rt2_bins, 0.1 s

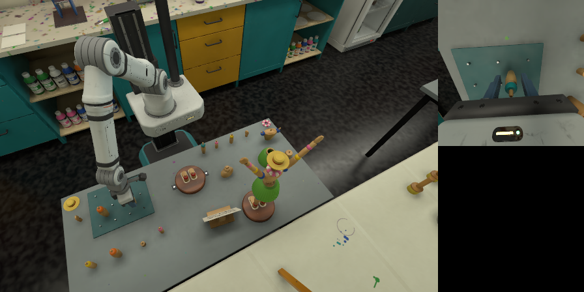R 438 -299 767, 0 1 -100, 100 -7 0, 44. Base. Camera 924 -171 1662, -49 30 -82, 51 86 1

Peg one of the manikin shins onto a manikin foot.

0 128 128 128 128 128 128 246 128 128 128
